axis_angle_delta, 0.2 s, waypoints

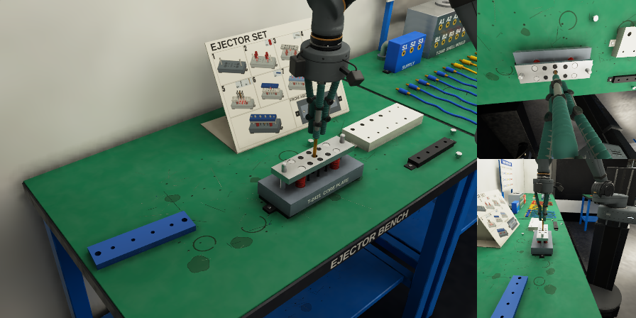R 463 -328 163, -1 0 -100, -35 -94 0, 12. Base. Camera 790 575 722, -13 -82 -56, -99 16 0

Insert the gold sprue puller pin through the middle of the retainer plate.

position: 0.0 0.0 -2.1; gripper: 0.0
base: 0.0 0.0 0.0
